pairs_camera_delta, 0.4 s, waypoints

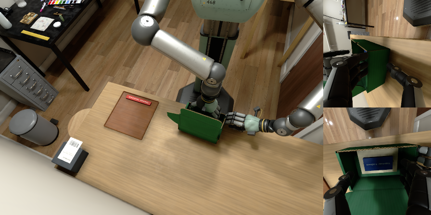R 208 32 926, 7 49 87, 91 33 -26, 111, tips 0 -65 145, 23 63 147, 0 63 146, -23 63 147. L 338 78 939, -70 -1 71, 57 58 58, 43, tips 0 31 145, 23 -29 146, 0 -29 146, -23 -29 147. Base. Camera 1774, -9 -47 -88

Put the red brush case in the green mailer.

R: position x=-1 y=-12 z=-6 rotation rx=+0.2 ry=-0.1 rz=+0.0 thumb thumb_x=+0 thumb_y=+1 thumb_z=+0 index index_x=+0 index_y=+1 index_z=+0 middle middle_x=+0 middle_y=+0 middle_z=+0 ring ring_x=+0 ring_y=+0 ring_z=+0 | L: position x=+3 y=+2 z=+9 rotation rx=-0.2 ry=+1.2 rz=-0.8 grip=-15 thumb thumb_x=+0 thumb_y=+0 thumb_z=+0 index index_x=+0 index_y=+13 index_z=-2 middle middle_x=+0 middle_y=+9 middle_z=-1 ring ring_x=+0 ring_y=+7 ring_z=+0 | base forward=+0 left=+0 turn_left=+0.0
